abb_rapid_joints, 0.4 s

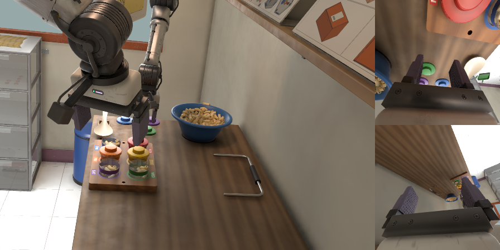R joints 46 113 -70 123 113 -60 -84, 255 -506 472, 2 31 -95, -100 7 0, 94. L joints -16 71 -71 115 4 -43 12, 42 381 112, 0 0 -100, -93 -36 0, 57. Torso joints 631. Base. Camera 503 -1142 775, -17 91 -39, 96 24 13
T_ROB_R: MoveAbsJ [46.0,113.4,-70.1,122.9,112.8,-60.1,-83.7], vmax, fine, tool0;
T_ROB_R: g_MoveTo 94.0;
T_ROB_L: MoveAbsJ [-15.6,71.3,-71.0,115.3,3.8,-43.1,12.1], vmax, fine, tool0;
T_ROB_L: g_MoveTo 57.1;
Set_torso [630.7];
Set_base [0.0,0.0,0.0];

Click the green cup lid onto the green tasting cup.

T_ROB_R: MoveAbsJ [46.0,113.4,-70.1,122.9,112.7,-60.1,-83.6], vmax, fine, tool0;
T_ROB_L: MoveAbsJ [-18.9,78.3,-70.1,106.5,1.6,-27.4,15.5], vmax, fine, tool0;
